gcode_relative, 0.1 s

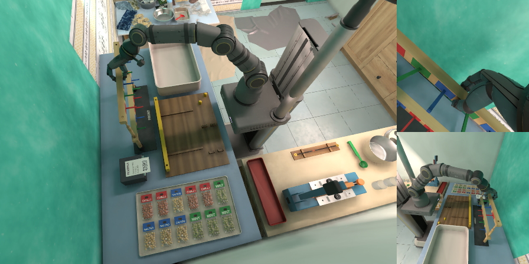R 673 -70 333, 13 9 -99, 99 2 13, 21, tips 13 23 104, 18 56 105, 4 56 105. Base. Camera 492 569 1001, -13 -42 -90, -97 23 3

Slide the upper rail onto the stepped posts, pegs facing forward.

G91 G1 X0.4 Y0.6 Z-12.4 A0.2 B0.3 C-0.1 S5.6
